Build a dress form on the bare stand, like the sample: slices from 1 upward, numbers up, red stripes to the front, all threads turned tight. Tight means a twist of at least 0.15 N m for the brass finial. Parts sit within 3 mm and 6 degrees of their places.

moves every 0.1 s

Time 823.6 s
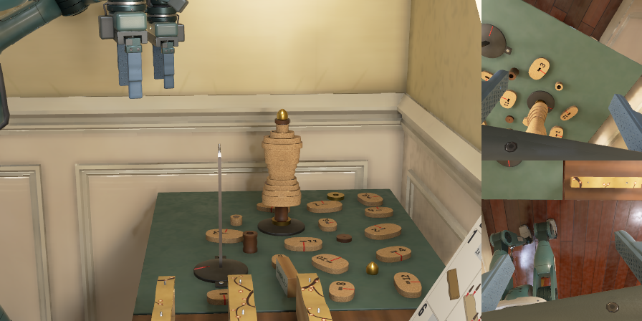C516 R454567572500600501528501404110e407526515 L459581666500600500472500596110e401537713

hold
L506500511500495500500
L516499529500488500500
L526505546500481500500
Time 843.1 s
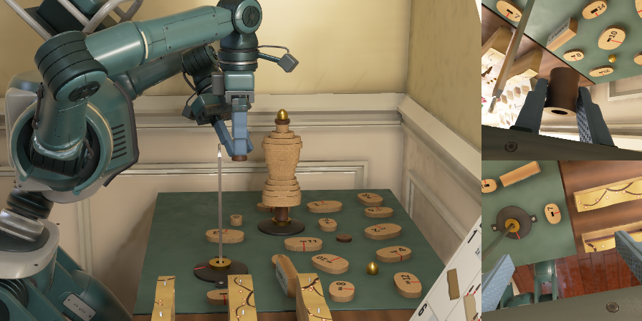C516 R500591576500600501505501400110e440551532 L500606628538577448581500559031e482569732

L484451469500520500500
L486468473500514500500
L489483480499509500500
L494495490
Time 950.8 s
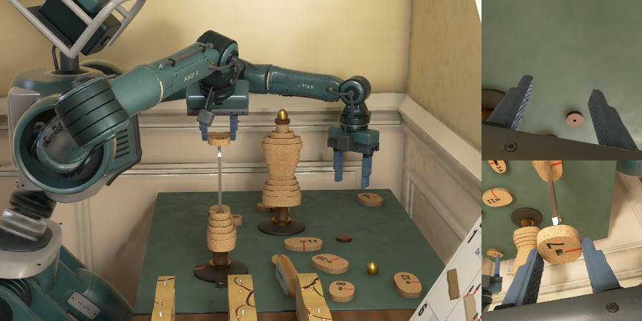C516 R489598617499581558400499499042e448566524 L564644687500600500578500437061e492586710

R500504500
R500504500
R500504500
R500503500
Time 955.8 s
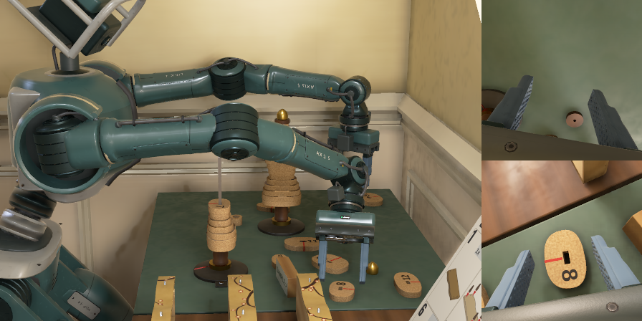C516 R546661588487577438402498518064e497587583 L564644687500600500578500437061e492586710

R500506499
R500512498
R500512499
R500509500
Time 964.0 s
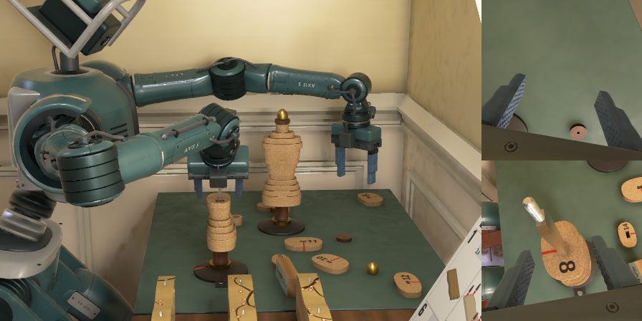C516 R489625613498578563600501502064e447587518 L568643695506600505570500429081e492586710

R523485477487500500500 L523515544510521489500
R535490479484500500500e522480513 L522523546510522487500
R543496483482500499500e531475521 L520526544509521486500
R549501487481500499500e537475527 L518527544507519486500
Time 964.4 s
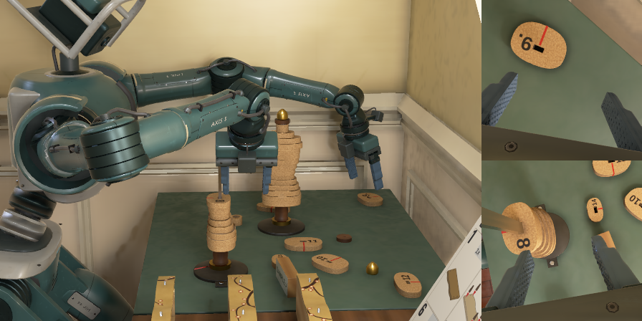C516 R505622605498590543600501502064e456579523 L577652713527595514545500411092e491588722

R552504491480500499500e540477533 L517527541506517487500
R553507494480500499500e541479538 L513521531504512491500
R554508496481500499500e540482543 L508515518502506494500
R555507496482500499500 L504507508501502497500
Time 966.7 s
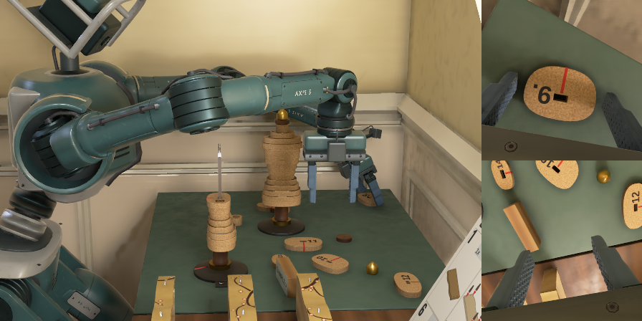C516 R542625601499600501600501502064e484569555 L582665725540591514531500405092e489595731

hold
hold
L500500500500500500479
hold
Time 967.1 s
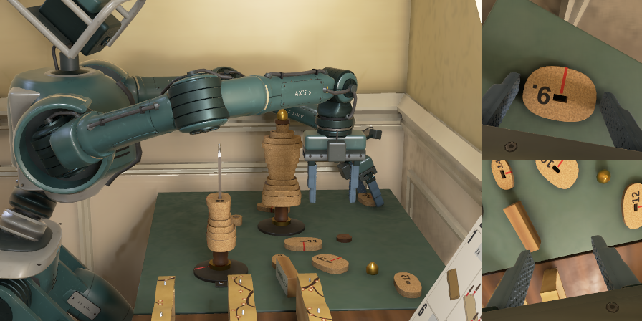C516 R542625601499600501600501502064e484569555 L582665725540591514531500405083e489595730

hold
hold
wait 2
L500492499499501500500
L499482497499503500500
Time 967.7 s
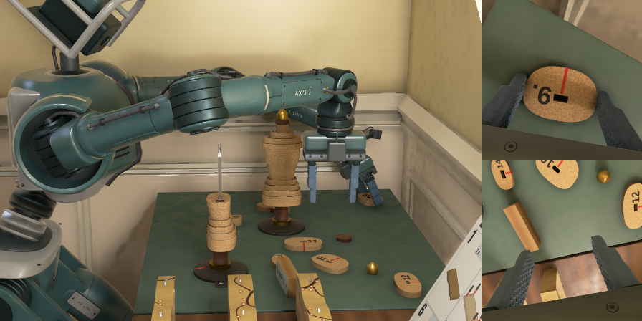C516 R542625601499600501600501502064e484569555 L582665725540591513531500405075e489595731

L498466487500511500500
L495456475500520501500
L491451463500527502500e494471507
L487454456500530503500e494473503
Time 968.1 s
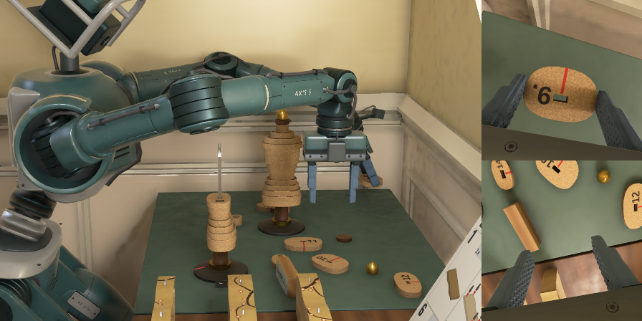C516 R542626601499600501600501502064e484569555 L580648715541591503506500400075e486585735

L484457452500532503500
L481460450500534504500
L478463450500535504500
L475465451501536503500
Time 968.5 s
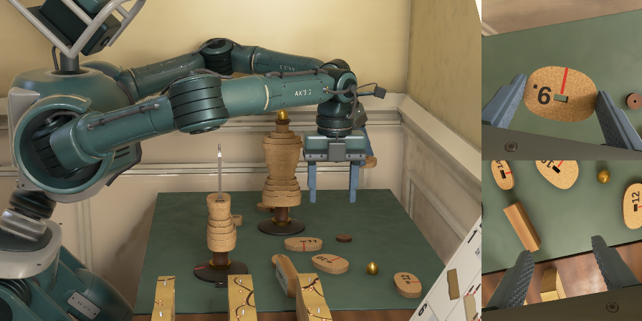C516 R542625601499600501600501502064e484569555 L573633697535593487465500406075e485577734

L473468454501536503500
L471469455502537502500
L469470456502538502500
L466471457501538501500
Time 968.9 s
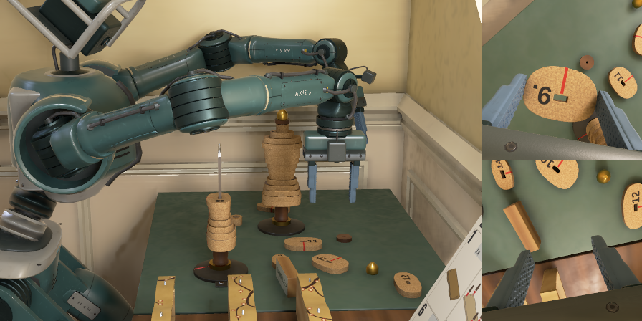C516 R542625601499600501600501502064e484569555 L560618676519594473418500442075e485573730

L464473459500538501500
L463475461500538501500
L461477461500538501500
L459477462500538500500
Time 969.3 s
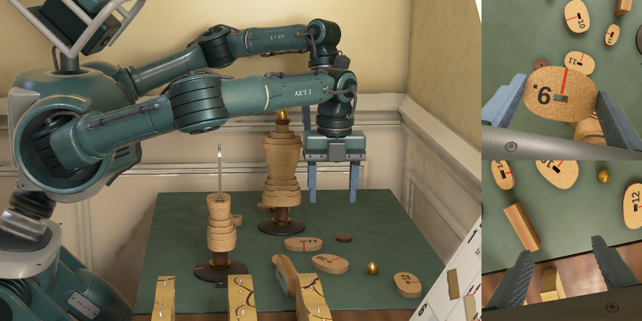C516 R542625601499600501600501502064e484569555 L544607659502595468400499494075e486570723

L458479464499538500500e501491481
L456480465498538501500e501491479
L455482465497538502500
L454483465497538502500
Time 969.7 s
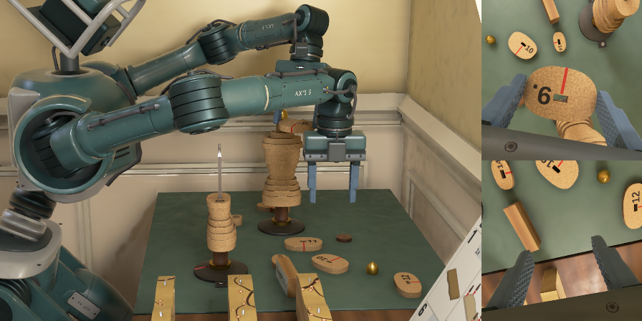C516 R542625601499600501600501502064e484569555 L526599645483594470412499547075e487566715

L453484465497538502500
L452486465498537502500
L451489464498536503500
L451492463498536503500
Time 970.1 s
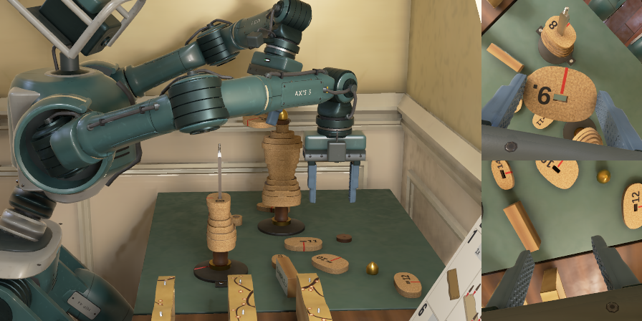C516 R542625601499600501600501502064e484569555 L506593630467592481448499586075e487565702

L453498463498536503500e494497455
L456504465499534503500e489494455
L470512475500525502500e492499467
L486515487500515501500e497505483
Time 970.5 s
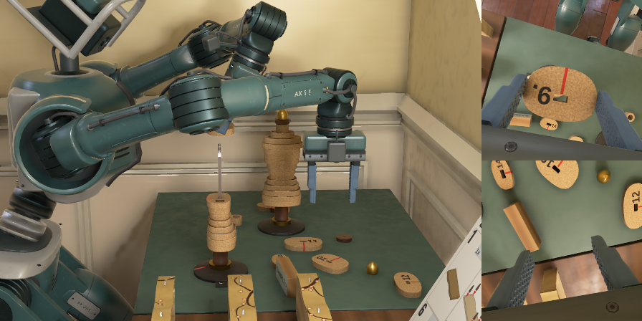C516 R542625601499600501600501502064e484569555 L488594616458591498493499600075e483564684

L497513497
L500507500500502500500
L501502500
hold
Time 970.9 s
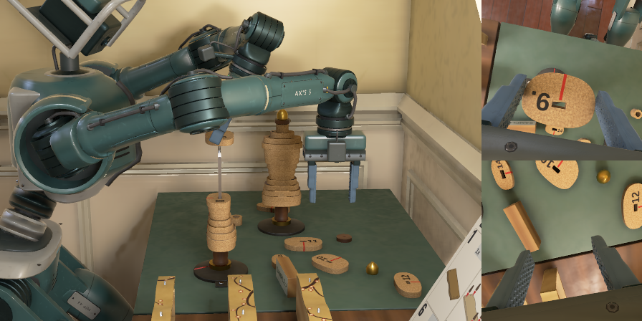C516 R542625601499600501600501502064e484569555 L488598615458591500499499600075e484566683

hold
hold
L498500500
L496501500
L496501500
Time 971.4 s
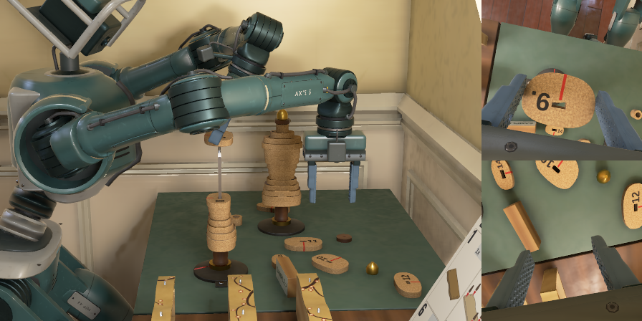C516 R542625601499600501600501502064e484569555 L487598615458591500499499600075e484566683

hold
L499500500
hold
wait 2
L500501500499499500500
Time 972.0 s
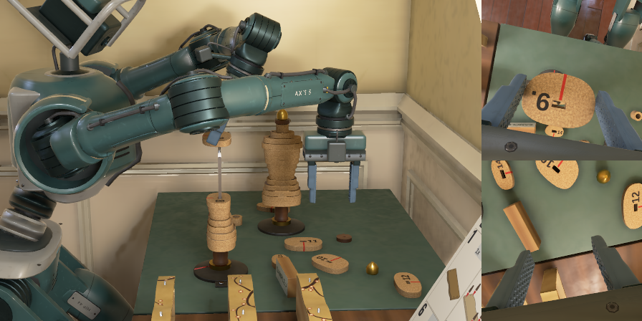C516 R542625601499600501600501502064e484569555 L486598615458591500499499600075e484566684

L500503500
L500504500
L500505500
L500504500
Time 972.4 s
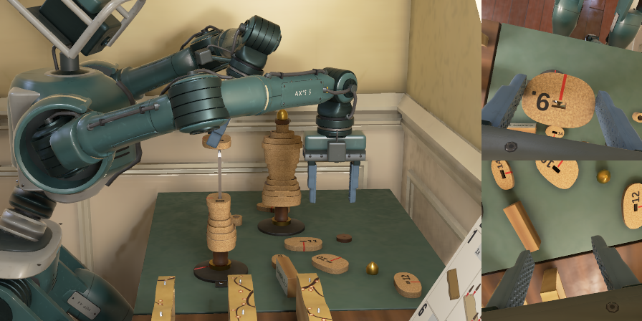C516 R542625601499600501600501502064e484569555 L486599615458591499498500600075e484567685

hold
hold
hold
L500505500
L500511500
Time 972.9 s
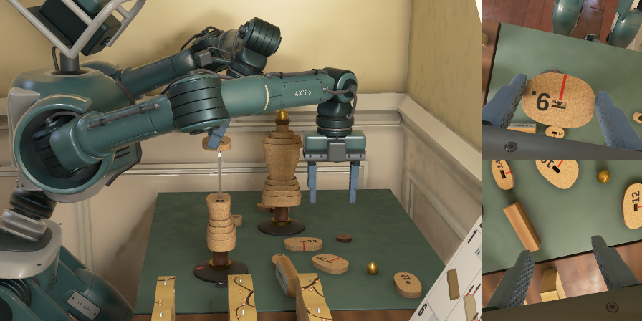C516 R542625601499600501600501502064e484569555 L486600615458591499498500600075e485567685

L500514500
L501514500
L501515500
L500514500500500501500
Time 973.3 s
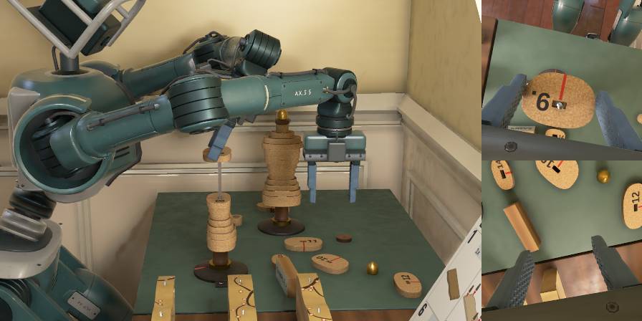C516 R542625601499600501600501502064e484569555 L486607615458591499498500600075e486570686

L500508500500500504500
L500503500500500508500
L500499500500500510500
L500502500500500510500
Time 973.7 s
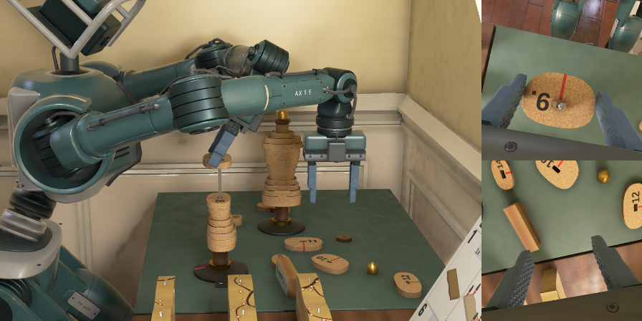C516 R542625601499600501600501502064e484569555 L486609615449586499498500600075e487574685

L500518500500501504500
L500535500500501498500
L500538500500500496500e505512507
L500532500e504511504
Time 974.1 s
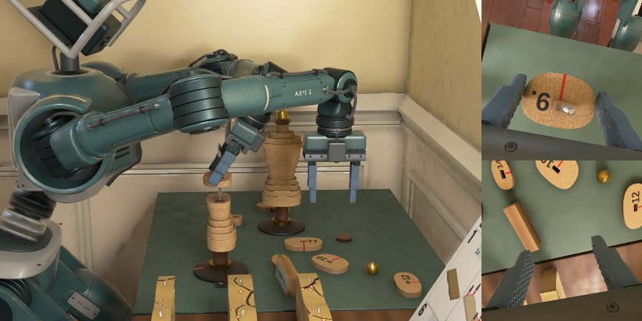C516 R542625601499600501600501502064e484569555 L486620615448585499498500600075e489580686

L500522500e502508503
L500513500500500500517
L500505500
hold
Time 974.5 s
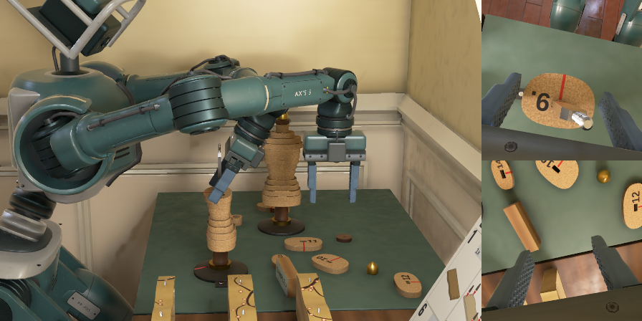C516 R542625601499600501600501502064e484569555 L486626615448586499498500600090e490582687

L500500500
hold
hold
L504491501500499500500
L510481503500498499500
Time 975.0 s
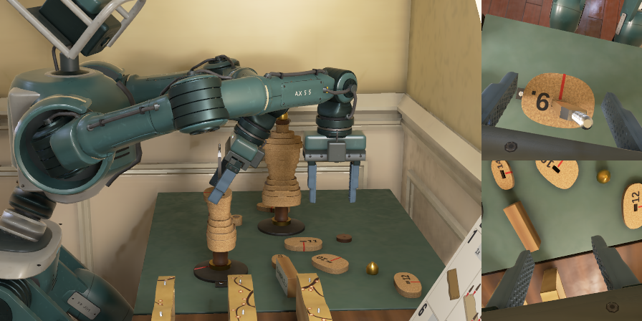C516 R542625601499600501600501502064e484569555 L486626615448586499498500600092e490582687

L518468511500494496500
L525461521501490494500
L528457533501487492500
L528458541501485491500
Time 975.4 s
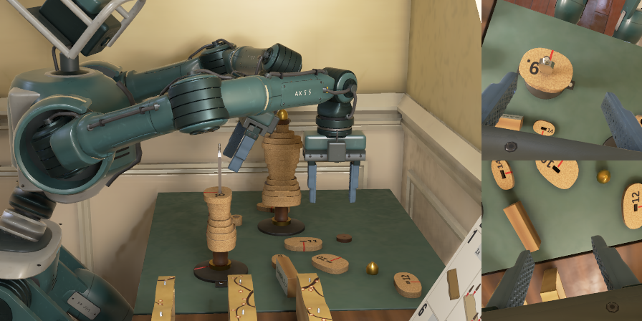C516 R542625601499600501600501502064e484569555 L496610623456589494485500599092e489573694

L525461549502483490500
L523465553503482490500e489473549
L521471557505482490500e485475549
L521477560505482490500e483480548
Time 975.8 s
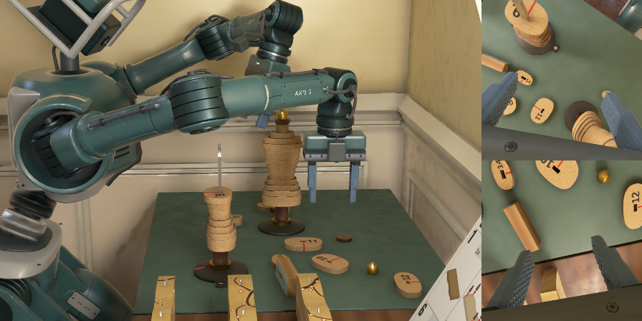C516 R542625601499600501600501502064e484569555 L505596642470594488464500593092e485562714

L523486562506481490500
L527494562507481489500
L534505559508482490500
L540516552508484491500
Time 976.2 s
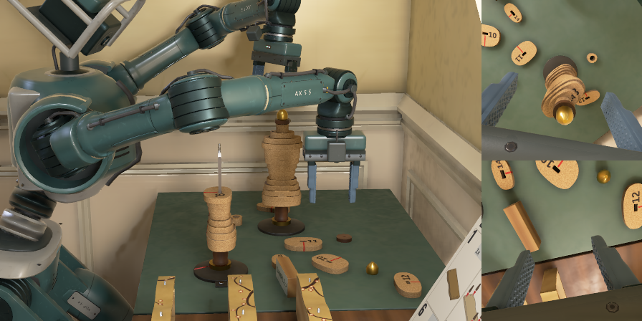C516 R542625601499600501600501502064e484569554 L518592671490599491437500578092e478559732

L545523540507487493500
L546525530507491494500
L538520520505496496500e507507492
L527513513503499497500e505504492
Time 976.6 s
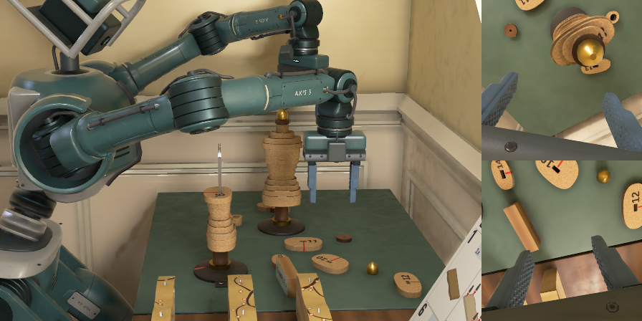C516 R542626601499600501600501502064e484569554 L535601684498600499427499568092e480563732

L514505507
R501500502501499500512 L505502502
R505502514504493500500e504501507
R508508527508486501500e510507514
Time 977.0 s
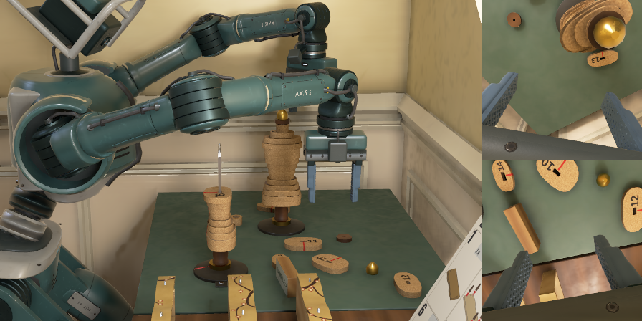C516 R543626603499600504600501506073e485570556 L539603686500600500427500568092e481564731

R507522534512480502500e513517513
R504537532514477503500
R501546526515476504500
R499549521515477506500
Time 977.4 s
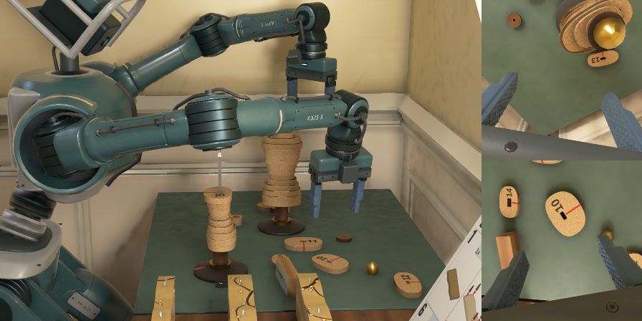C516 R545639615491597521593501536076e490580560 L539603686500600500427500568092e481564731

R498549518514479507500
R498548516513481507500e510537518
R499537511509487505500
R500524506506493503500
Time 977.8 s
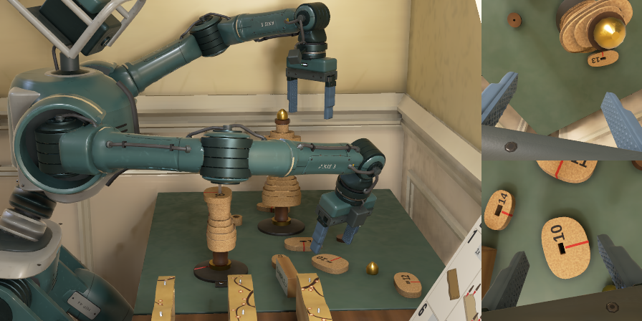C516 R545658622475591533581501559076e495595567 L539603686500600500427500568092e481564731

R500511503503497501500
hold
hold
hold
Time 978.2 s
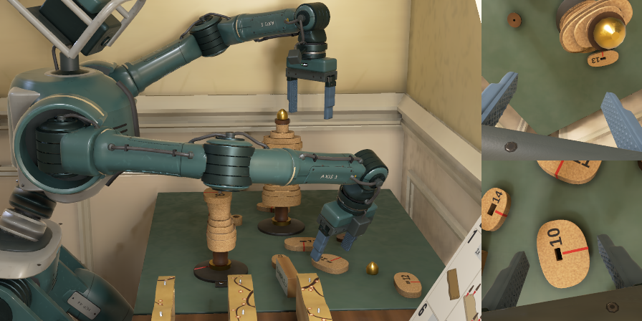C516 R545660623473590535579500561076e495598568 L539603686500600500427500568092e481564731

R500506499499500500500
R499512500499499500500
R499514501
R500510500
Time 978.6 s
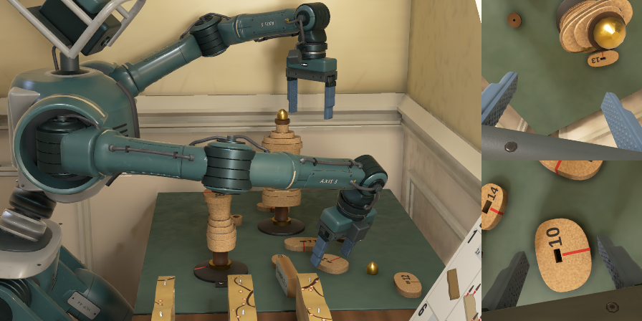C516 R545664623473590534578500562076e495600569 L539603686500600500427500568092e481564731

hold
R500502500
hold
R500500500500500500479
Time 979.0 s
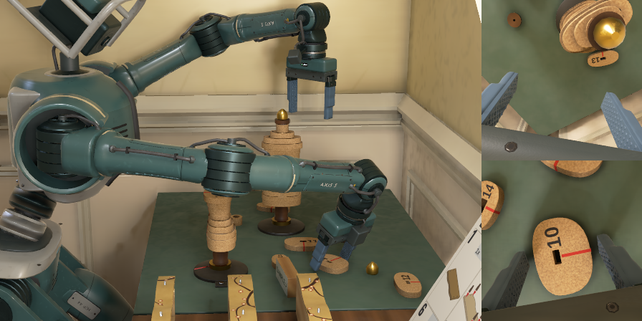C516 R545666623473590534579500562076e495601569 L539603686500600500427500568092e481564731

hold
hold
hold
hold
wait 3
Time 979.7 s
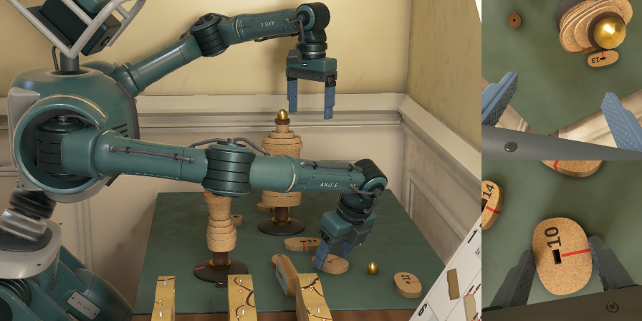C516 R545666623473590534579500562058e495600569 L539603686500600500427500568092e481564731

R500493500500501500500
R499484498500504500500
R497471493500515500500e492480475 Le500500500
R493463488500526501500e485474461
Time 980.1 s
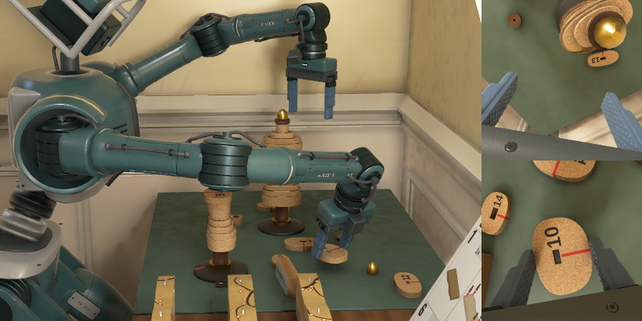C516 R544657621478590537587500550058e494597564 L539603686500600500427500568092e481564731

R490459483501533501500e478472453
R489461482501535500500e473473454
R489463482500536500500e471475459
R488464483500536501500e471476466
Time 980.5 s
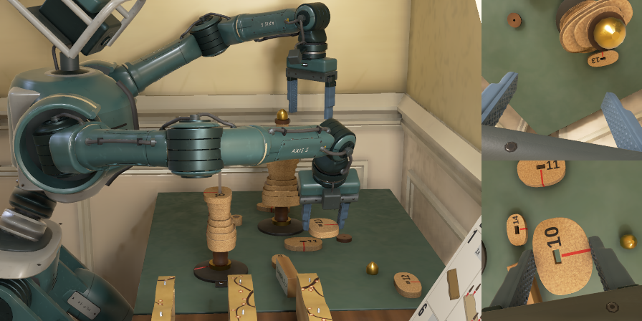C516 R539641613499590543600500502058e483585546 L539603686500600500427500568092e481564731

R489466484500536501500e472477472
R489468485500536501500e473479477
R489470488500535501500e476480483
R489471489500535501500e478481487
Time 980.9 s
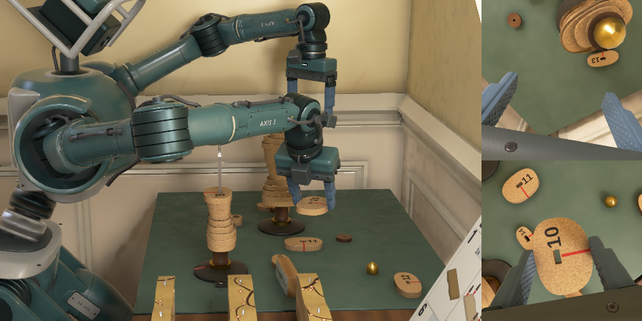C516 R534628608519590538588501453058e471576535 L539603686500600500427500568092e481564731

R489472490500535501500e481481491
R489473490500535501500e484480495
R488473491499535500500
R488473493499536500500
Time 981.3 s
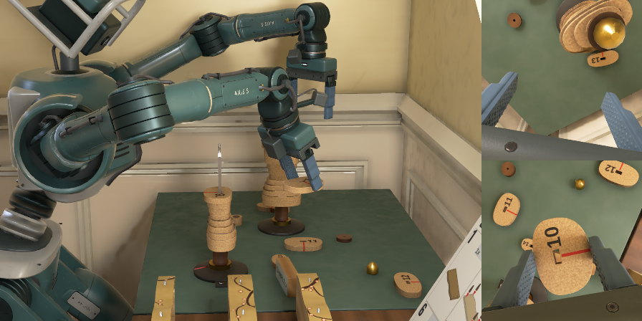C516 R529616604535591523554501416058e464568533 L539603686500600500427500568092e481564731

R487474495500536501500
R486475496501537501500e494475511
R484476498500538500500e495471515
R482476500500538500500e496470520
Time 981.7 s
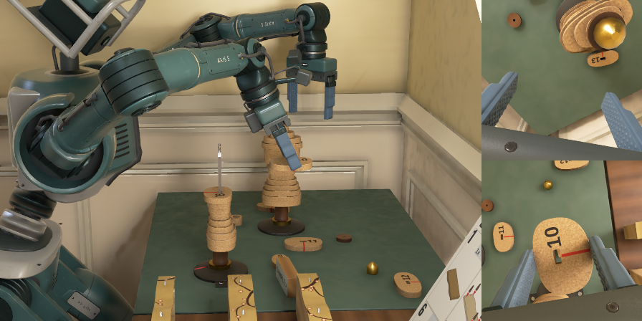C516 R523606603541591502504501400058e461558537 L539603686500600500427500568092e481564731

R481477502500538500500e498470523
R479478503500539500500e498470527
R477479506500539500500e498470530
R475482508500539500500e497472532
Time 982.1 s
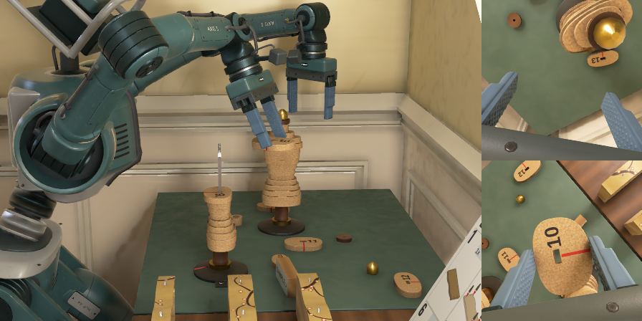C516 R515598604537591483457500410058e460545547 L539603686500600500427500568092e481564731

R473484509500539500500e496474533
R470486511500540500500e495476533
R467489513500540500500e494478533
R465493514500540500500e492481531
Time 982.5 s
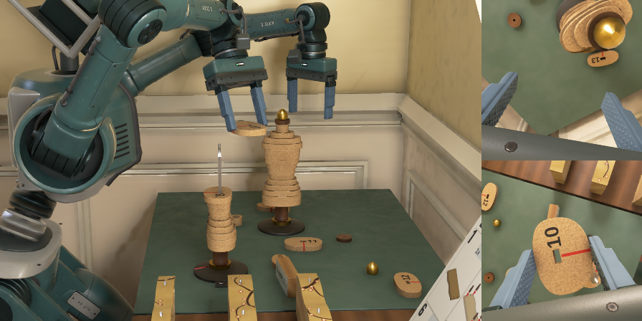C516 R503592609521591465415499447058e458535561 L539603686500600500427500568092e481564731

R463500514500539500500e492484528
R464506514500537500500e493487524
R474513510500527500500e497493516
R486517505501515500500e501498508
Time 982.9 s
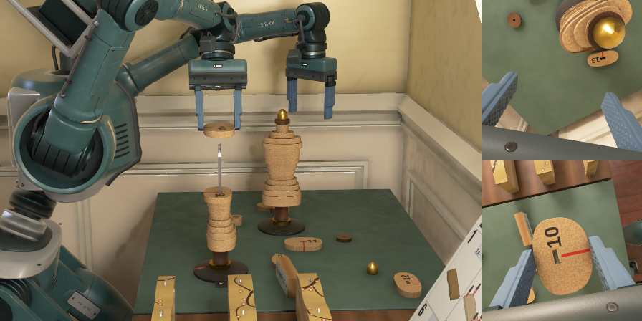C516 R488595614501591458400499496058e456530572 L539603686500600500427500568092e481564731

R495514501501506500500
R499507500
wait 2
R500500500
hold
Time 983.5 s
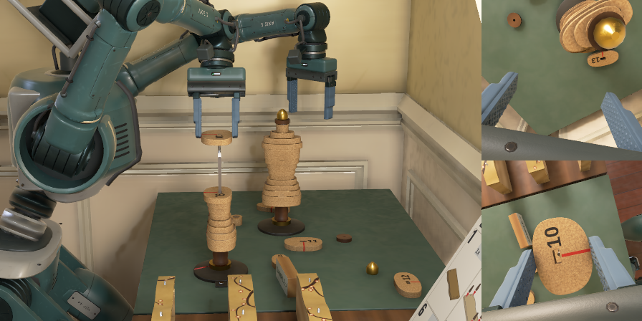C516 R488598615499591459400499499058e456530572 L539603686500600500427500568092e481564731

hold
R500502500
R500504500
R500504500
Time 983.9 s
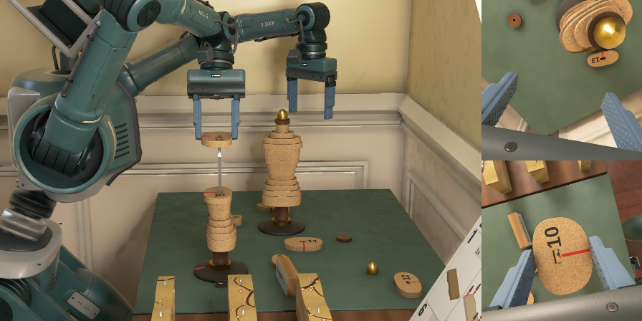C516 R488599615500591459400499499058e457530572 L539603686500600500427500568092e481564731

R500504500
R500504500
R500504500
hold
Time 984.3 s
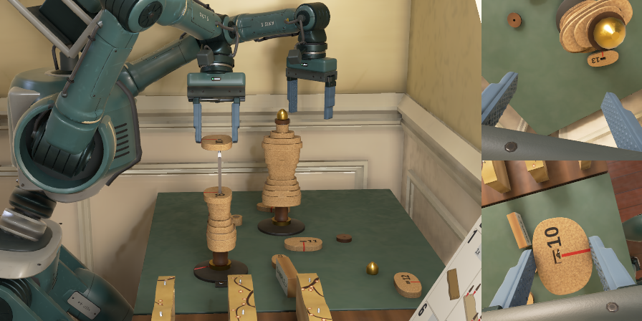C516 R488600615499591459400499499058e457530572 L539603686500600500427500568092e481564731

R500501500
hold
hold
R500507500
R500513500
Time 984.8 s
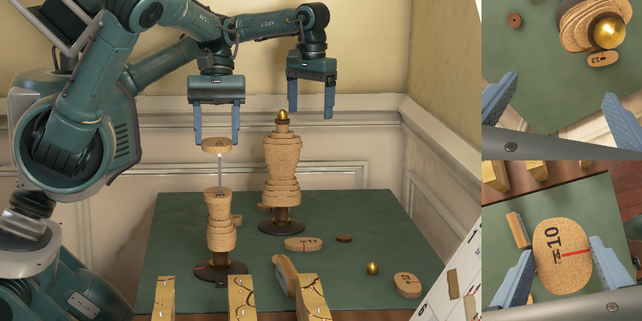C516 R488602615499591459400499499058e458530572 L539603686500600500427500568092e481564731

R500518500
R500521500
R500529500
R500535500
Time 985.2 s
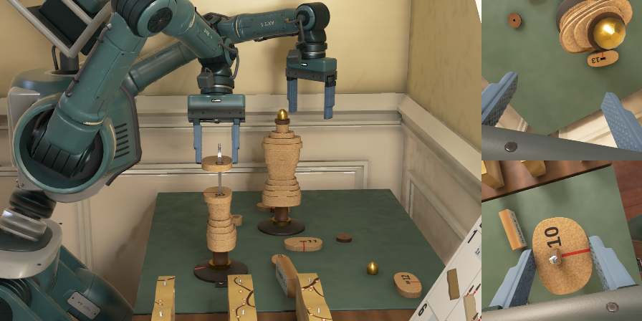C516 R488611615499591458400499499059e461532574 L539603686500600500427500568092e481564731

R500534500e512507509
R500528500e510505508
R500519500e507504506
R500511500500500500517
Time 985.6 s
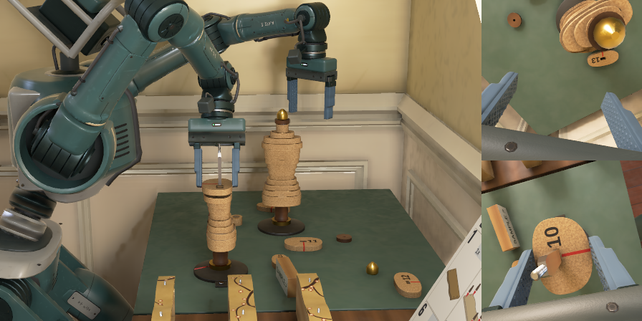C516 R488623615499591458400499499058e466535577 L539603686500600500427500568092e481564731

hold
R500501500
hold
hold
hold
